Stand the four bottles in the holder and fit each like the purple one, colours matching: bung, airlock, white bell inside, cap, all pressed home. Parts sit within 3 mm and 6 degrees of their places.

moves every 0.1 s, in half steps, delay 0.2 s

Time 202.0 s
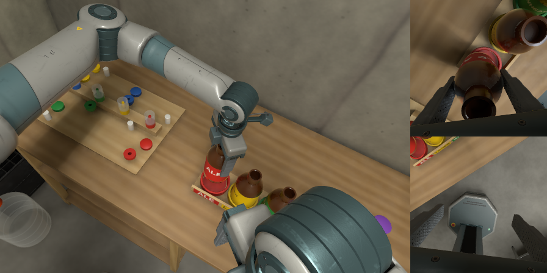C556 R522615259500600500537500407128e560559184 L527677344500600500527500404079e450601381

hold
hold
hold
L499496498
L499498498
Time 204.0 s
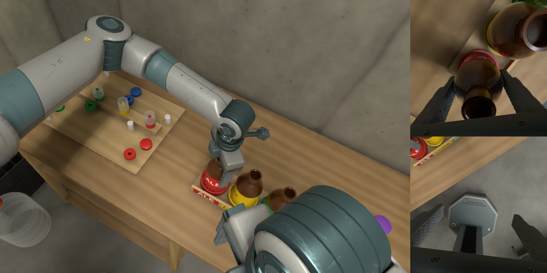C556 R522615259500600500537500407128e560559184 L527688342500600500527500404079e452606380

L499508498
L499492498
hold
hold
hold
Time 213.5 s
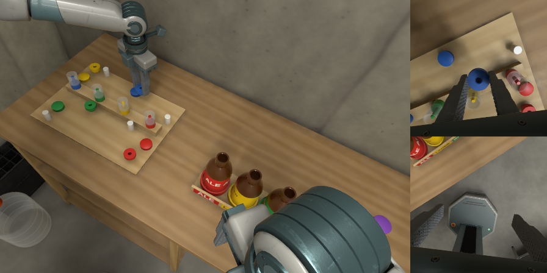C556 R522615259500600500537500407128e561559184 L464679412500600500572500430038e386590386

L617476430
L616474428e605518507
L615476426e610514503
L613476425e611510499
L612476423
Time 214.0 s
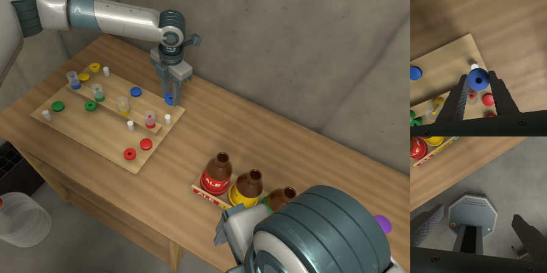C556 R522615259500600500537500407128e560559184 L490674398500600500572500430038e406595389

L609476420
L608476418
L607476417
L607476415
L606474413e614500468
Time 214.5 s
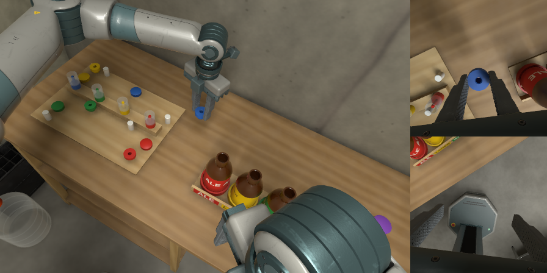C556 R522615259500600500537500407128e560559184 L514670382499600500572500430038e430597387

L603474412501502497500
L603476410
L600476409
L599476405
L596476404
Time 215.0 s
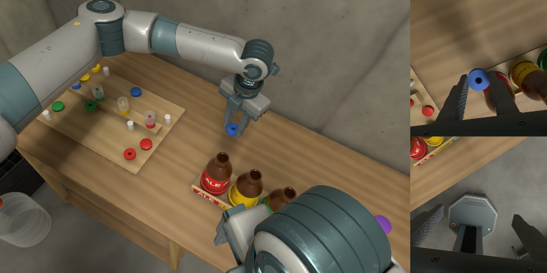C556 R522615259500600500537500407128e560559184 L538665364500600500571500430038e454598381

L595476402e611488432
L594476403
L593476401
L592478399
L591480395
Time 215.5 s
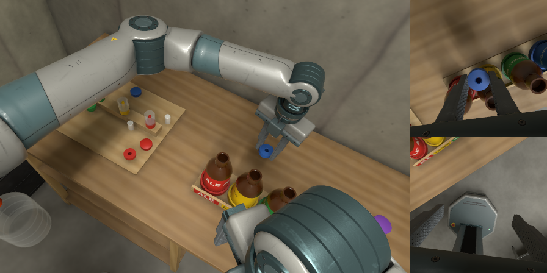C556 R522615259500600500537500407128e560559185 L559661344500600500571500430038e477596368

L588482394
L586484393e593488390
L582486394e585484386
L573490404
L561498417
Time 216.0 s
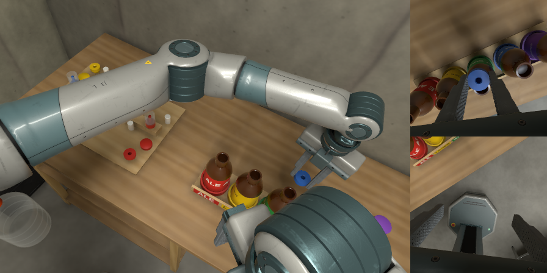C556 R522615259500600500537500407128e560559185 L579657323500600500571500430038e497594348

L544506441
L528512460
L512510481
hold
hold
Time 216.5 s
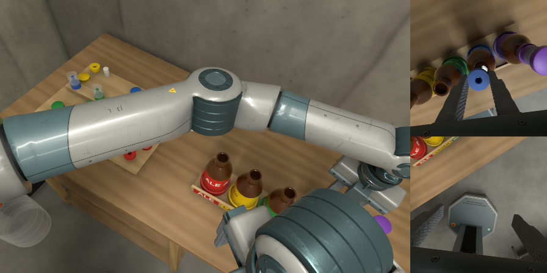C556 R523615259500600500537500407128e560559185 L592657306500600500571500430038e509593330

hold
hold
hold
hold
hold
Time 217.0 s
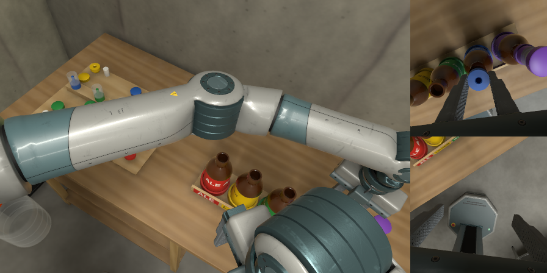C556 R522615259500600500537500407128e560559185 L593658305500600500571500430038e510593329

L496498501
hold
hold
hold
hold
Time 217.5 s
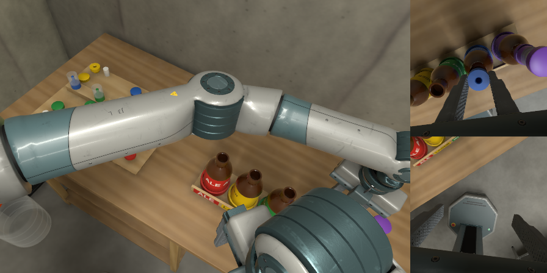C556 R522615259500600500537500407128e560559185 L592658306500600500571500430038e510593329

L497500499
L497504499
L497508499
L497510499
L496512500
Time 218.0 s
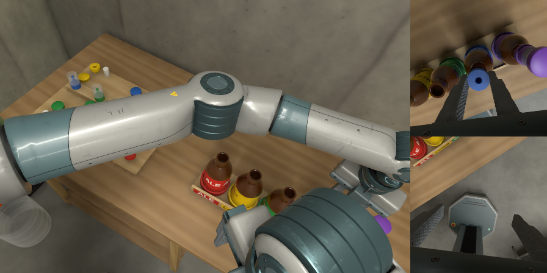C556 R522615259500600500537500407128e560559185 L593659306500600500571500430038e510593329

L496512500
L496512500
L497512499
L497512499
L497512499
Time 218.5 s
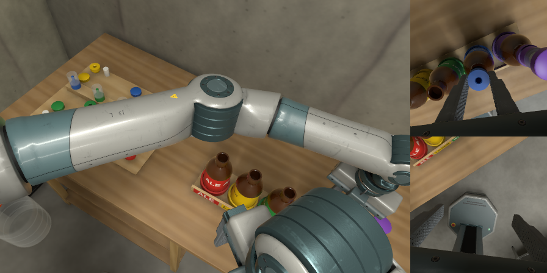C556 R522615259500600500537500407128e560559185 L592662306500600500571500430038e510595329

L497514499
L497512499
L497512499
L496512500
L496518500
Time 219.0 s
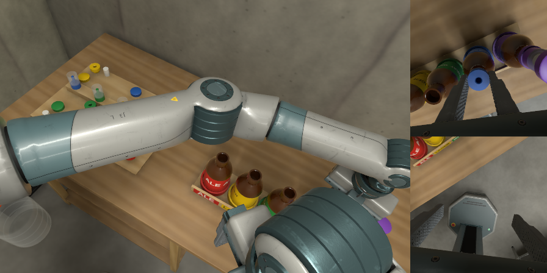C556 R522615259500600500537500407128e560559185 L593665306500600500571500430038e510597328

L496522500
L496528500501498502500
L496532500
L496536500
L496542500
